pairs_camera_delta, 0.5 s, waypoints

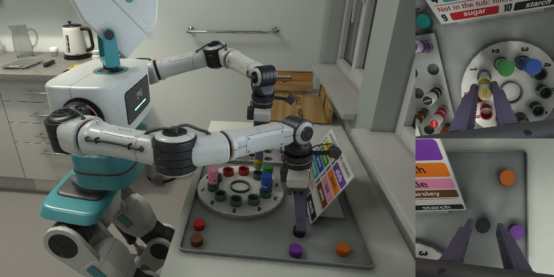R 250 214 880, 16 90 40, -31 43 -85, 46. L 169 48 1093, 1 90 44, -14 43 -89, 27. Base. Camera 642, -1 -90 -44

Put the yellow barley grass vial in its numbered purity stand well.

R: position x=-1 y=+0 z=+0 rotation rx=-0.1 ry=+0.3 rz=+0.6 | L: position x=+2 y=+23 z=+11 rotation rx=+0.2 ry=-0.4 rz=-0.2 grip=-6 | base forward=+0 left=+0 turn_left=+0.0
